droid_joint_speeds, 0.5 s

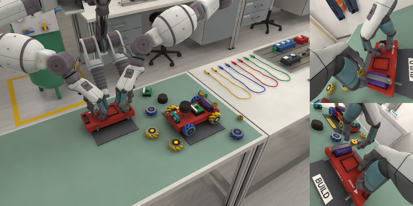R joints 85 79 -79 129 54 -45 32, 564 -282 75, -1 0 -100, 88 48 0, 28, tips 22 35 152, 33 83 154, 9 84 154. L joints 118 24 -109 114 51 -45 58, 608 -159 106, 1 -4 -100, -62 78 -4, 35, tips 21 -30 153, 34 -86 155, 9 -86 155. Torso joints 453. Base. Camera 1369 -455 780, -67 38 -64, 50 86 -1

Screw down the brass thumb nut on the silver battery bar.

[0.00, 0.00, 0.00, 0.00, 0.00, 0.00, 0.00, 0.72, 0.000, 0.000, 0.000, 0.000, 0.000, 0.000, 0.000, 0.000, 0.000, -0.22, -0.37, 0.23, -0.03, -0.21, -1.56, 1.67, 0.70, 0.000, 0.000, 0.000, 0.000, 0.000, 0.000, 0.000, 0.000, 0.000, -0.002, 0.000, 0.000, 0.000]
